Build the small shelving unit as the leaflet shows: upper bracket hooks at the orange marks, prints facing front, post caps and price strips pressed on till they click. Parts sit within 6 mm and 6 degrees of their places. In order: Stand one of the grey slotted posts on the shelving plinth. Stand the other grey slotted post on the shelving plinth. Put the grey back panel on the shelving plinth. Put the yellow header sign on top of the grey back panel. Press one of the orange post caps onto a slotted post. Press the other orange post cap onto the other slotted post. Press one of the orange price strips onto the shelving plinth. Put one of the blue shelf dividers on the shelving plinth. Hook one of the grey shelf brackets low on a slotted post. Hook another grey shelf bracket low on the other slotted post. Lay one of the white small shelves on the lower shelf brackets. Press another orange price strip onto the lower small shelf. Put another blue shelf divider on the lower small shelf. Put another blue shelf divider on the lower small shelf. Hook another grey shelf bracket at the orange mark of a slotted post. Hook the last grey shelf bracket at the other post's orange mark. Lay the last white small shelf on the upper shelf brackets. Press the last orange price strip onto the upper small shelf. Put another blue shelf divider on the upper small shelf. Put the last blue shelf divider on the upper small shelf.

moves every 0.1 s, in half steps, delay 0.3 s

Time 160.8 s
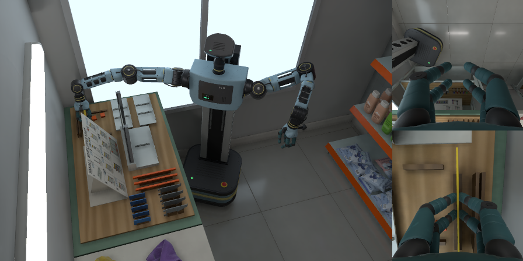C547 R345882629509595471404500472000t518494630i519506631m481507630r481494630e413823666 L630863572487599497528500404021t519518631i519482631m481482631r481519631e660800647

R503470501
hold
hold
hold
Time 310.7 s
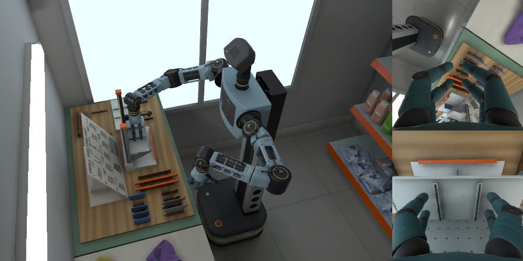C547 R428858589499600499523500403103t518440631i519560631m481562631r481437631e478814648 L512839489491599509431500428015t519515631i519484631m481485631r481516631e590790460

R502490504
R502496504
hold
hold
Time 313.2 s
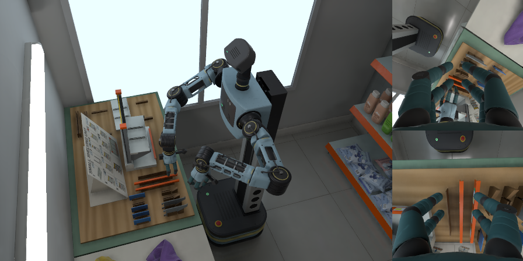C547 R476877538501600501528501404050t518468631i519535631m481536631r481467631e485819614 L512839488491599509431500428015t519515631i519484631m481485631r481516631e590790460

Rt500504500i500495500m500494500r500504500
R501498502t500503499i500497499m500497499r500503499 B502500500
Rt500506498i500491497m500491497r500509497 B511501500
Rt500501500i500498500m500498500r500501500 B524501500
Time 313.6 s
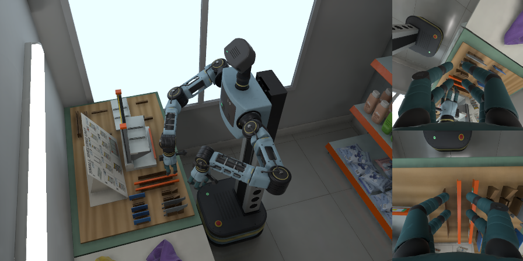C547 R476878537500600500528500404028t518478631i519522631m481523631r481480631e485819614 L512839489491599509431500428015t519515631i519484631m481485631r481516631e590790460

Rt500504500i500495499m500494499r500504499 B535502500
Rt500498501i500502501m500502501r500497501 B538502500
Rr500497501 B534502500
Ri500502501 B524501500
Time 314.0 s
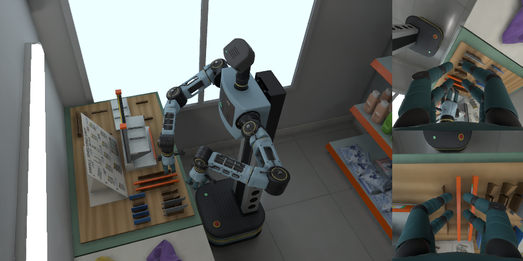C547 R473877536499600500528500404017t518483630i519517630m481517630r481485629e480819612 L509838487490599509431499428015t519515631i519484631m481485631r481516631e585790458

B511500500
hold
hold
hold
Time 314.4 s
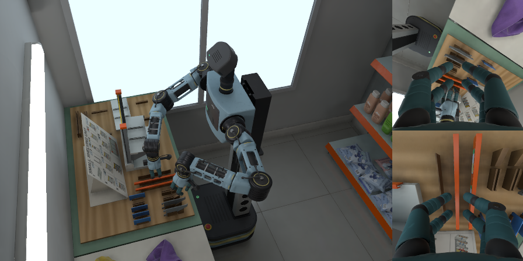C547 R456879530501600500528500404019t518482631i519518631m481518631r481482631e467819607 L492840481491599509431501428015t519515631i519484631m481485631r481516631e572790454

hold
hold
hold
hold
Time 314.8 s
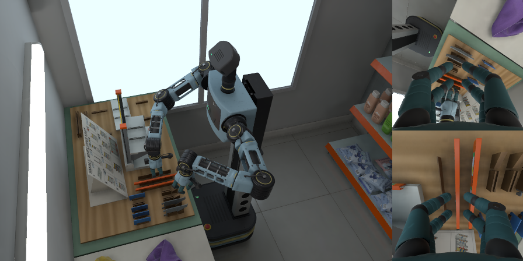C547 R458878531500600500528500404020t518482631i519518631m481518631r481482631e466819607 L495839482490599509431500428015t519515631i519484631m481485631r481516631e572790454

hold
hold
hold
R501514502
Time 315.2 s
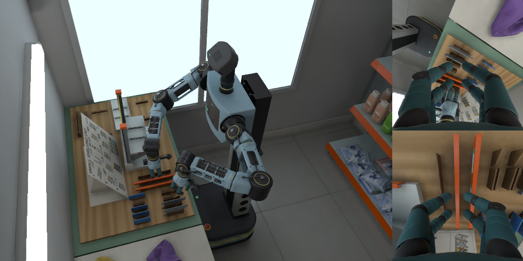C547 R457878531500600500528500404020t518482631i519518631m481518631r481482631e466819607 L494839482491599509431500428015t519515631i519484631m481485631r481516631e571790454

R501530502
R502544504
R502550504
R501548502
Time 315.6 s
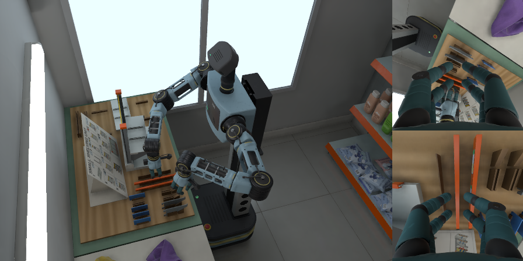C547 R457878530500600500528500404020t518482631i519518631m481518631r481482631e466820607 L494839482491599509431500428015t519515631i519484631m481485631r481516631e571790454

R501540502
R501526502
hold
hold
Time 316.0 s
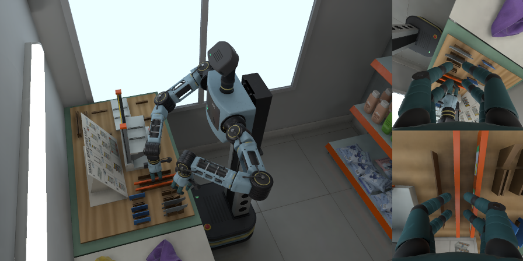C547 R457886531500600500528500404020t518482631i519518631m481518631r481481631e468822606 L494839482491599509431500428015t519515631i519484631m481485631r481516631e571790454

Rt500505500i500495500m500496500r500504500
hold
Rt500505500i500495500m500496500r500504500
Rt500505500i500495500m500496500r500504500
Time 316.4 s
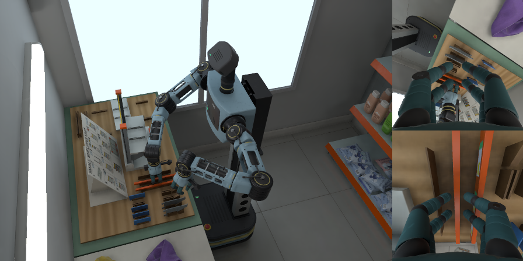C547 R457889530500600500528500404020t518482631i519518631m481518631r481481631e469824606 L494839482491599509431500428015t519515631i519484631m481485631r481516631e571790454

Rt500505500i500495500m500496500r500504500
Rt500505500i500495500m500496500r500504500
Rt500499500i500499500m500496500r500504500
Ri500500499m500501500r500505500
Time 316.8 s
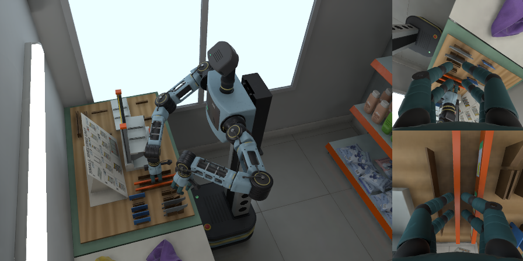C547 R457890530500600500528500404008t518488631i519513631m481514631r481486631e469824606 L494839482491599509431500428015t519515631i519484631m481485631r481516631e571790454

Rt500508496i500489495m500491496r500508496
Rt500520490i500473485m500475486r500525486
Rt500528484i500461473m500463474r500537473
Rt500529482i500459469m500461470r500539470
Rm500462471
Rr500537471
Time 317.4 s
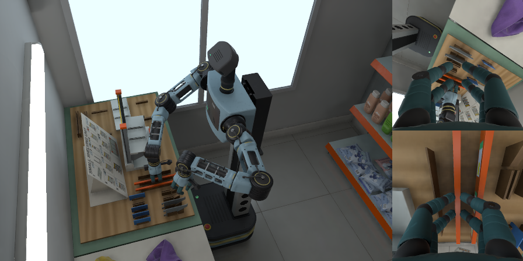C547 R457890531500600500528500404004t518490631i519511631m481511630r481490631e469824606 L494839482491599509431500428015t519515631i519484631m481485631r481516631e571790454

R501496502
R501480502
R501462502
R503452501
R503452501
R501464502
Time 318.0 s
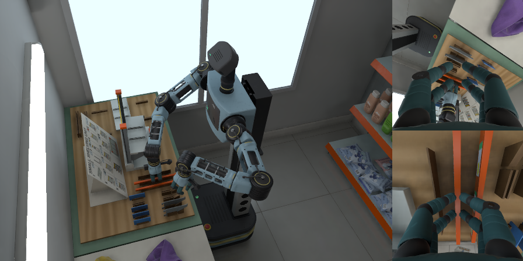C547 R457888531500600500528500404003t518491630i519510631m481510630r481491630e469823606 L494839482491599509431500428015t519515631i519484631m481485631r481516631e571790454

hold
hold
hold
R502498504
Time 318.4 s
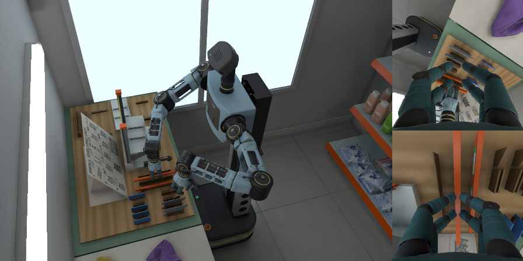C547 R457881530500600500528500404003t518491630i519510631m481510630r481491630e467821607 L494839482491599509431500428015t519515631i519484631m481485631r481516631e571790454

hold
R508488508500502500500
R517468515500504500500
R530440526500508500500
R542414539500514500500
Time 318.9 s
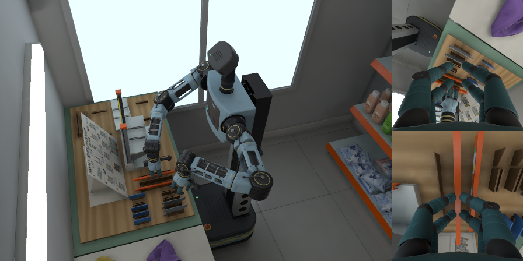C547 R457881531500600500528500404003t518491630i519510631m481510630r481491630e467821607 L494839482491599509431500428015t519515631i519484631m481485631r481516631e571790454

R549398551500518500500e474476541
R553388558500524500500e473470544
R551390565500530500500e468452548
R548396573500538500500e464432554
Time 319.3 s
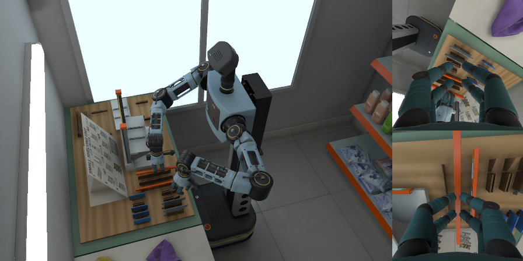C547 R462871535500600499523499403003t518491630i519510631m481510630r481491630e465820611 L494839482491599509431500428015t519515631i519484631m481485631r481516631e571790454

R539414577501544497500e465420560
R529434579501548497500e473436561
R516456576501550497500
R506476571501550497500
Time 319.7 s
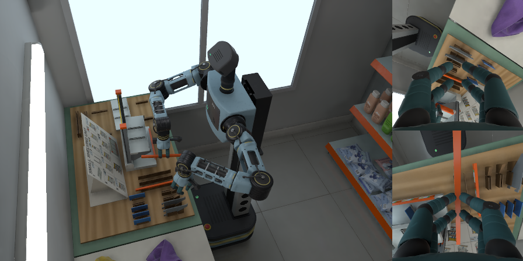C547 R470853545498600498506498400003t518491630i519510631m481510630r481491630e460813619 L494839482491599509431500428015t519515631i519484631m481485631r481516631e571790454

R498488568501550497500
R493498566501550497500t500527483i500460468r500537472
R493502566500550500500
R490504565500548500500
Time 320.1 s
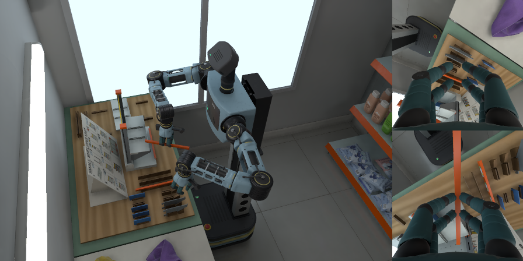C547 R472846556498600498478497402003t518491630i519510631m481510630r481491630e456805630 L494839482491599509431500428015t519515631i519484631m481485631r481516631e571790454

R490506565500548500500
R489506563500548500500
R489506563500550500500
R489504563500550500500
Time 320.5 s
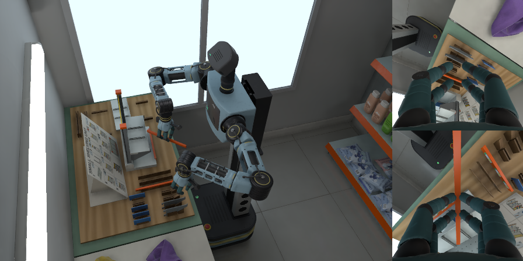C547 R470847567498600498452497412003t518491630i519510631m481510630r481491630e456806640 L494839482491599509431500428015t519515631i519484631m481485631r481516631e571790454

R489504563500550500500
R491504562498548501500
R485506563498548501500
R475508560500550500500
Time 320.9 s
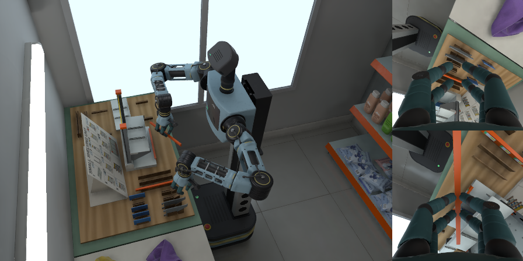C547 R468848577498600498429497429003t518491630i519510631m481510630r481491630e459807651 L494839482491599509431500428015t519515631i519484631m481485631r481516631e571790454

R450512556500548500500
R421518548500546500500e522490547
R400526540500542500500
R395530529500534500500
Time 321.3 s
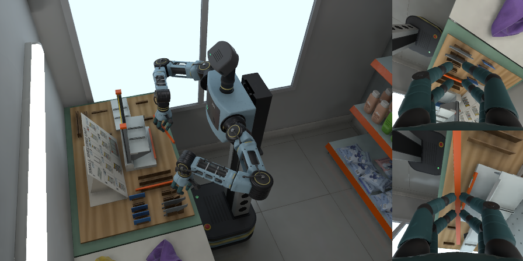C547 R465849586497600497413496452003t518491630i519510631m481510630r481491630e462808662 L494839482491599509431500428015t519515631i519484631m481485631r481516631e571790454

R408534519501524502500
R430538510499514503500
R456534503
R478522498
